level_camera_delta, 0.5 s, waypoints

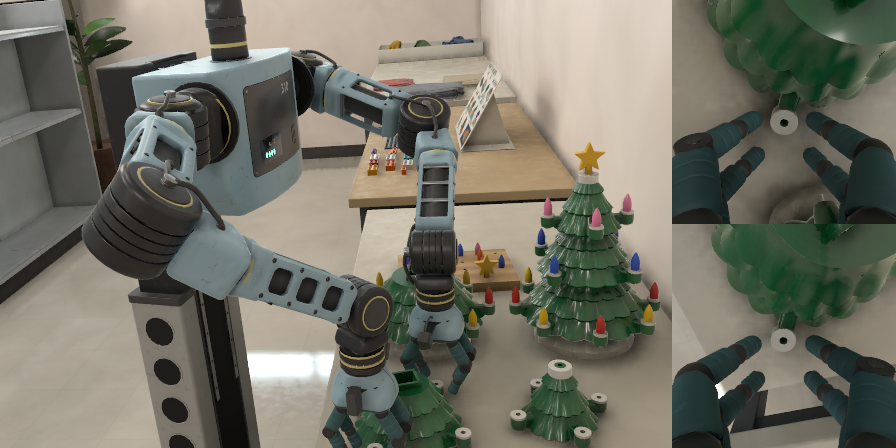R -6 609 782, 0 100 0, 94 0 -35, 37, tips 19 -27 131, 19 26 131, -19 27 131, -19 -26 131. L 113 620 965, 0 100 0, -94 0 35, 37, tips 19 26 131, 19 -26 131, -19 -26 131, -19 26 131. Base. Camera 1406, -3 33 94, 100 9 0

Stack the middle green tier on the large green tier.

R499516500500500500499i500500500m500499500r500500500 L500505500500500500501i500500500m500500500r500500500 B500500500
